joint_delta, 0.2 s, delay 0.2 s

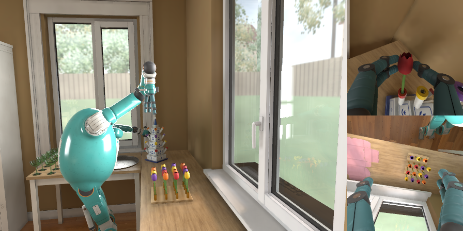R joints 128 9 77 101 54 116 -7, 287 -418 557, 0 0 -100, 0 100 0, 126, tips 0 -75 146, 12 74 147, -12 74 147. L joints 23 71 -22 69 -96 11 -64, 603 616 205, 92 8 -38, 28 -80 53, 25, tips 0 23 145, 12 -19 146, -12 -20 146. Torso joints 485. Base. Camera -38 -1625 656, 35 93 -10, 93 -36 -2

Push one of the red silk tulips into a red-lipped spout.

R501500499500499500499500 L493507501512469500534508t500505500i500495500m500496500 B500500500
